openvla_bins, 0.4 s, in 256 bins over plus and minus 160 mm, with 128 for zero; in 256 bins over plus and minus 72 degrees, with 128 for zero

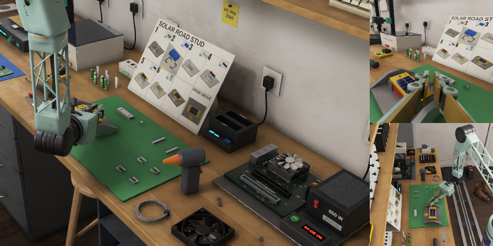R -293 -43 1728, 18 -26 95, 97 20 -13, 10. Base. Camera 977, 5 -85 -52

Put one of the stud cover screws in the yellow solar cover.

113 134 123 131 141 130 0 128 128 128
